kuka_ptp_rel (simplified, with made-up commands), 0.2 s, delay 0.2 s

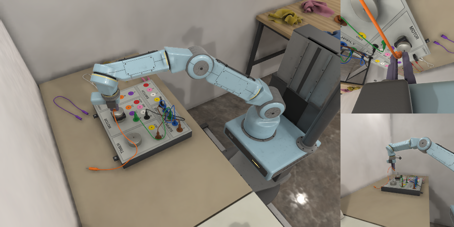R joints 27 49 16 48 -54 104 -111, 660 -259 192, -7 -15 -99, 90 -44 0, 10. Torso joints 428. Base. Camera 795 454 918, -32 -59 -74, -87 49 -2

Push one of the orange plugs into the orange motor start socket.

PTP_REL {A1 7.40, A2 -0.99, A3 3.13, A4 4.02, A5 7.46, A6 -4.54, A7 0.23}
GRIP(0.0)
